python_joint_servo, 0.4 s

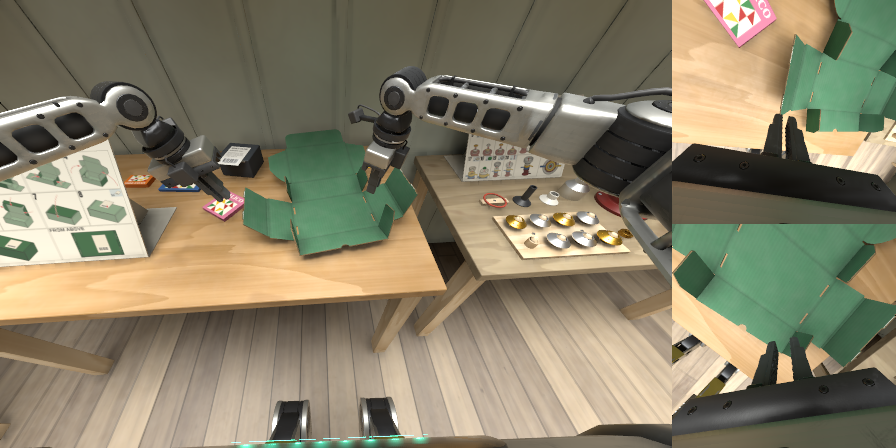R joints 88 26 -89 78 87 -82 -8, 540 -105 170, 10 9 -99, 86 -51 4, 18. L joints 83 55 -84 92 94 -75 46, 507 242 178, 14 -28 -95, 15 -94 30, 7. Torso joints 418. Base. Head -2 48. Camera 118 -2 508, 66 -2 -75, -3 -100 0
right.servo_j([1.535, 0.461, -1.561, 1.358, 1.522, -1.426, -0.142])
right.gripper.move(0.018)
left.servo_j([1.455, 0.965, -1.459, 1.610, 1.649, -1.308, 0.796])
left.gripper.move(0.007)
torso.move(0.418)
base.move(0.000, 0.000, 0.000)
head.move(-0.029, 0.846)

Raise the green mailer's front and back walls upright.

right.servo_j([1.515, 0.516, -1.482, 1.265, 1.501, -1.357, 0.331])
right.gripper.move(0.000)
left.servo_j([1.535, 0.698, -1.525, 1.617, 1.423, -1.339, 1.152])
left.gripper.move(0.000)
torso.move(0.419)
head.move(-0.031, 0.845)
